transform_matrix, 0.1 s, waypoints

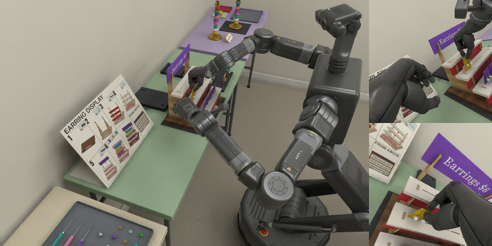R 578 85 193, 15 0 -99, 98 -9 15, 0, tips 16 40 124, 18 52 125, 6 45 63, -10 43 56, -22 41 51. L 509 292 224, 30 -48 -82, -78 37 -50, 30, tips 15 -25 125, 21 -70 126, 4 -69 125, -13 -70 121, -28 -72 109. Base. Camera 106 1131 977, 34 -68 -66, -89 -45 0
right matrix: 0.086 0.984 0.154 0.578 0.996 -0.087 0.005 0.085 0.018 0.153 -0.988 0.193; gripper: 0.000; thumb: 0.016 0.040 0.124; index: 0.018 0.052 0.125; middle: 0.006 0.045 0.063; ring: -0.010 0.043 0.056; little: -0.022 0.041 0.051
left matrix: -0.544 -0.783 0.301 0.509 -0.796 0.367 -0.482 0.292 0.267 -0.501 -0.823 0.224; gripper: 0.030; thumb: 0.015 -0.025 0.125; index: 0.021 -0.070 0.126; middle: 0.004 -0.069 0.125; ring: -0.013 -0.070 0.121; little: -0.028 -0.072 0.109
base: 0.000 0.000 0.000

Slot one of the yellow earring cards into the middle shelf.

right matrix: 0.085 0.985 0.153 0.579 0.996 -0.087 0.004 0.086 0.018 0.152 -0.988 0.189; thumb: 0.018 0.049 0.121; index: 0.019 0.040 0.121; little: -0.021 0.041 0.052
left matrix: -0.548 -0.781 0.298 0.509 -0.793 0.372 -0.483 0.291 0.267 -0.501 -0.823 0.224; gripper: 0.031; thumb: 0.015 -0.024 0.125; index: 0.021 -0.070 0.125; middle: 0.004 -0.070 0.125; little: -0.027 -0.072 0.109
